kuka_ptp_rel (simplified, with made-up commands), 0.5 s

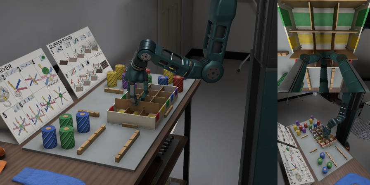R joints -8 0 118 -32 -93 -131, 407 -6 91, 0 2 -100, -66 75 2, 0, tips 0 -6 151, 5 3 152, -9 5 152. Torso joints 718. Base. Camera 341 1418 729, 4 -92 -39, -100 -3 -2

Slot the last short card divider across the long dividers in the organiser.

PTP_REL {A1 -0.01, A2 -0.64, A3 -2.17, A4 0.04, A5 2.39, A6 1.48}
GRIP(47.6)
